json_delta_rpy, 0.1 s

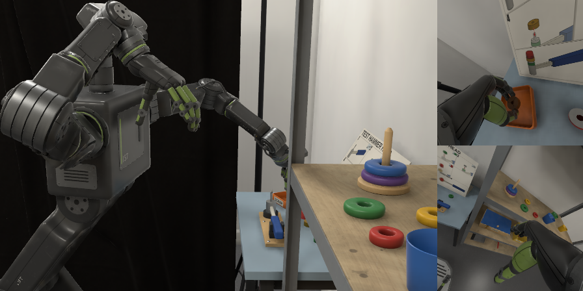R 270 -220 424, 0 0 -100, 100 -1 0, 96, tips 15 -12 123, 21 106 124, 4 106 125, -13 107 122, -28 104 102. L 481 489 51, 0 0 -100, -46 -89 0, 25, tips 15 -26 124, 24 -67 125, 7 -66 125, -11 -43 56, -22 -41 51. Base. Camera 591 -1173 636, -21 94 -25, 98 22 1

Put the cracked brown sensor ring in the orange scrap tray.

{"left": {"position": {"x": -0.7, "y": 0.0, "z": 0.1}, "rotation": {"roll": -0.1, "pitch": 0.0, "yaw": 3.3}, "grip": 0.11}}
